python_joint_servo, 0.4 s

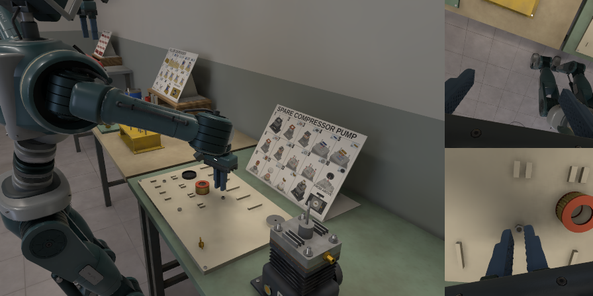R joints 71 43 -94 92 -105 74 41, 463 -211 56, -1 -1 -100, -21 98 0, 16. L joints 20 136 2 105 139 -100 12, 283 396 512, 0 0 -100, 0 -100 0, 110. Torso joints 435. Base. Camera -95 -960 605, 55 73 -40, 80 -60 0
right.servo_j([1.231, 0.746, -1.645, 1.614, -1.836, 1.296, 0.708])
right.gripper.move(0.016)
left.servo_j([0.346, 2.371, 0.036, 1.835, 2.430, -1.743, 0.213])
left.gripper.move(0.110)
torso.move(0.435)
base.move(0.000, 0.000, 0.000)

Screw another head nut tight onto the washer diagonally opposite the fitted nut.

right.servo_j([1.198, 0.705, -1.654, 1.525, -1.847, 1.253, 0.632])
right.gripper.move(0.020)
